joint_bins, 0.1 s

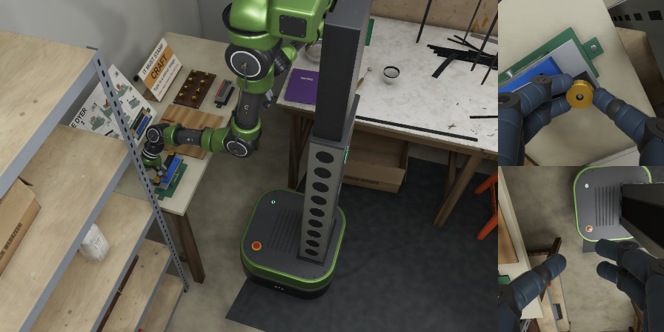R joints -76 -37 136 -39 -87 -107, 195 -77 1051, 0 0 -100, -100 -1 0, 27, tips 0 -22 146, 12 21 147, -12 22 146. L joints -2 2 75 -38 -59 -110, 505 265 872, -2 -1 -100, 58 81 -2, 16, tips 0 18 145, 12 -15 146, -12 -16 146. Torso joints 840. Base. Camera -238 1089 2369, 23 -54 -81, -94 -34 -4

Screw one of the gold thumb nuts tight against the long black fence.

128 128 128 128 128 128 54 128 128 128 128 128 128 128 128 128 129 128 128 133 132 117 3 128 128 128 128 128 128 128 128 128 128 128 128 128
